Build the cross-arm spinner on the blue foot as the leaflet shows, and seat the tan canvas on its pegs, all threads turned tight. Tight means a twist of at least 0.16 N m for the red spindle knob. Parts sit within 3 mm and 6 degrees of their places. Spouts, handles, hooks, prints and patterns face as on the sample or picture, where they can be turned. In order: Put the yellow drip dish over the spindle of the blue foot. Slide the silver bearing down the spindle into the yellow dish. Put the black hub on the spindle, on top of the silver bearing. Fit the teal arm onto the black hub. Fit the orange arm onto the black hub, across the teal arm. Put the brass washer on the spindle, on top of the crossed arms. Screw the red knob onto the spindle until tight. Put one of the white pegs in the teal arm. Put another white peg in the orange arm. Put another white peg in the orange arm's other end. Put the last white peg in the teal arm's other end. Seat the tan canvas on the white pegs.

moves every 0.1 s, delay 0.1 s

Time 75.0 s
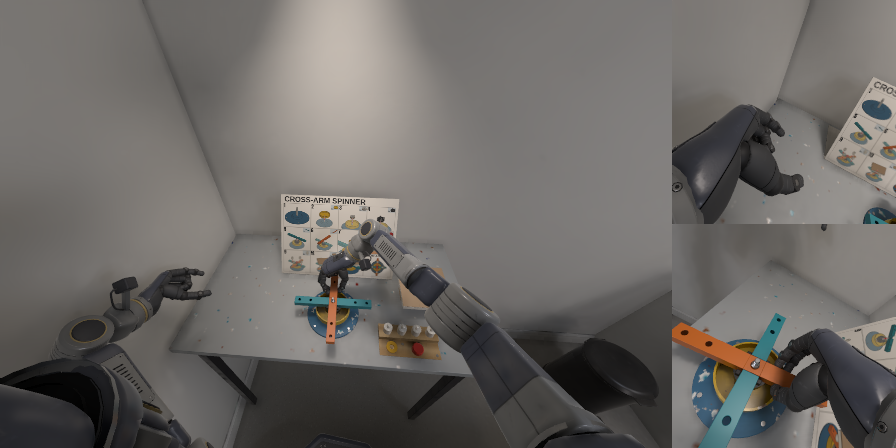C541 R498661353498597477400500506023t515527624i524565625m506565626r490543556l478542551e556599298 L410631338565559548559500419041t515492625i515415626m506457574r490459566l479461560e443639248

Ri500503500m500503500
Ri500503500m500503500r500499501l500499501
Rr500500503l501498504
R501495498r500498506l500499503 L503499499500502500500
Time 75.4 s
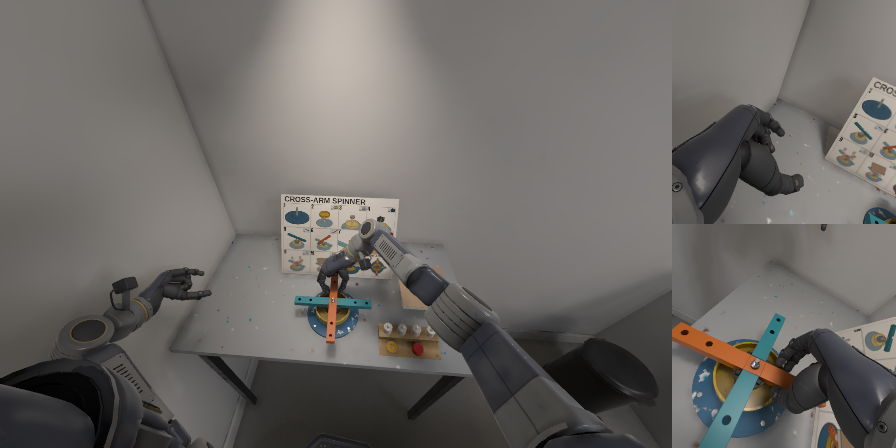C541 R499661353498597477400500506028t515525624i524568625m506568625r490542557l478541552e556599298 L410631338565559548559500419041t515492625i515415626m506457574r490459566l479461560e443639248

R501487499r500499503l501498505 L508499499500504500500
R505480496t500497500i500503500m500503500r500497504l500500503e515496501 L516499498500508500500
R513476488502499500500r500498504l500500503 L523499498500512500500
R523478479504497500500l500500502 L528499498500515501500
